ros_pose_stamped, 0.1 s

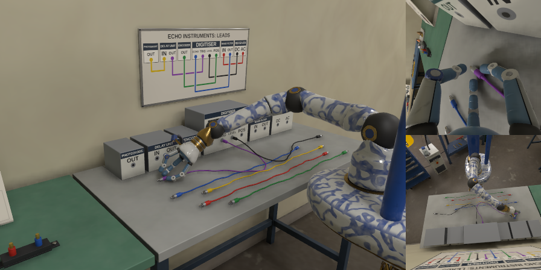R 632 385 887, 17 80 -57, -11 -56 -82, 29, tips 0 -23 146, 19 11 146, -19 11 146. Base. Camera -330 1025 1435, 72 -61 -33, -64 -77 2
pose: {position: {x: 0.6318, y: 0.3854, z: 0.8872}, orientation: {x: -0.882, y: 0.087, z: -0.050, w: 0.460}}
gripper: {position: 0.0293}
thumb: {thumb_x: 0.0000, thumb_y: -0.0230, thumb_z: 0.1464}
index: {index_x: 0.0195, index_y: 0.0113, index_z: 0.1464}
middle: {middle_x: -0.0193, middle_y: 0.0115, middle_z: 0.1463}
base: {forward: 0.0000, left: 0.0000, turn_left: 0.000}

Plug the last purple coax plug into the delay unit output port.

pose: {position: {x: 0.6315, y: 0.3850, z: 0.8828}, orientation: {x: -0.882, y: 0.087, z: -0.051, w: 0.460}}
gripper: {position: 0.0292}
index: {index_x: 0.0193, index_y: 0.0114, index_z: 0.1466}
middle: {middle_x: -0.0196, middle_y: 0.0116, middle_z: 0.1464}
